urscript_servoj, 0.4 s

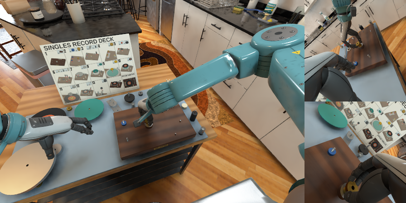R joints 99 33 -115 120 47 -67 91, 445 -101 90, -11 -5 -99, 98 18 -12, 20, tips 15 29 124, 24 62 125, 6 65 125. L joints 109 63 -112 132 83 -41 5, 386 156 172, 1 0 -100, -42 91 0, 96, tips 15 12 123, 21 -106 124, 4 -106 125. Torso joints 305. Base. Head -18 49. Camera 143 -24 558, 63 -20 -75, -30 -95 0
servoj([1.7347, 0.5692, -2.0026, 2.0932, 0.8130, -1.1778, 1.5804]) # right
rq_move(202) # right
set_thumb([0.015, 0.029, 0.124]) # right
set_index([0.024, 0.062, 0.125]) # right
set_middle([0.006, 0.065, 0.125]) # right
servoj([1.9076, 1.1001, -1.9570, 2.2970, 1.4471, -0.7156, 0.0824]) # left
rq_move(0) # left
set_thumb([0.015, 0.012, 0.123]) # left
set_index([0.021, -0.106, 0.124]) # left
set_middle([0.004, -0.106, 0.125]) # left
set_torso([0.305])
set_base([0.000, 0.000, 0.0000])
set_head([-0.3098, 0.8478])

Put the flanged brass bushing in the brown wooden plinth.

servoj([1.6951, 0.5893, -2.0308, 2.1841, 0.5896, -1.2420, 1.7089]) # right
rq_move(242) # right
set_thumb([0.017, 0.047, 0.119]) # right
set_index([0.023, 0.055, 0.123]) # right
set_middle([0.006, 0.056, 0.122]) # right
servoj([1.9066, 1.1006, -1.9575, 2.2960, 1.4477, -0.7147, 0.0805]) # left
set_base([0.000, 0.000, 0.0001])
